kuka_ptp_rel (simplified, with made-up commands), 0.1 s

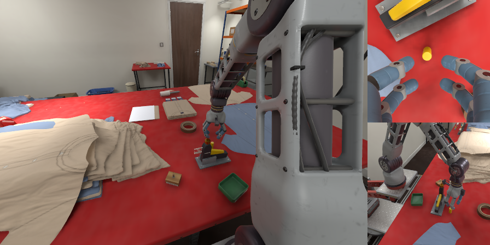R joints 16 25 111 0 45 -82, 793 -139 91, 0 0 -100, 40 91 0, 36, tips 18 -27 146, 18 25 147, -18 24 146, -18 -24 146. Torso joints 336. Base. Camera 321 165 527, 80 -23 -55, -28 -96 0

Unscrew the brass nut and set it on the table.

PTP_REL {A1 -0.16, A2 -1.76, A3 0.23, A4 0.00, A5 1.47, A6 4.40}
GRIP(34.6)
